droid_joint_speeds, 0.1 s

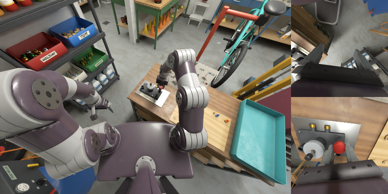R joints -4 48 18 84 1 31 -159, 505 -153 125, 0 1 -100, -30 -95 -1, 37. L joints 19 -19 31 137 0 31 -19, 236 248 280, 0 0 -100, 0 100 0, 94. Torso joints 849. Base. Camera 7 -2 856, 48 -1 -88, -3 -100 0

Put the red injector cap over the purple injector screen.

[0.01, 0.09, 0.03, -0.04, 0.00, -0.08, -0.01, 0.72, 0.00, 0.01, 0.00, 0.00, 0.00, 0.00, 0.00, 0.00, 0.000, 0.000, 0.000, 0.00]
